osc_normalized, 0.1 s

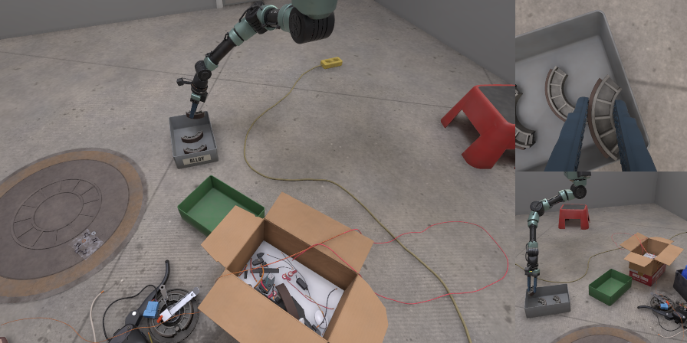R 392 -395 120, 30 -17 -94, -49 -87 0, 27. Camera 471 693 967, -22 -59 -77, -94 35 0

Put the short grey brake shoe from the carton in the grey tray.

[0.001, 0.001, -0.083, 0.014, -0.005, -0.083, 0.57]
